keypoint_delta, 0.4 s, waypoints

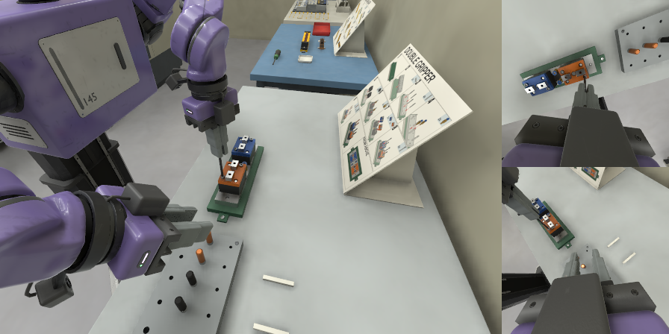R -83 284 188, 48 71 51, 72 1 -69, 26. L -69 310 391, 4 100 -4, -68 0 -73, 4. Base. Camera 471, 0 68 73, 100 0 0

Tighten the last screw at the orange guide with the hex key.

R500499500 L505502502483500519488500473 B499500501
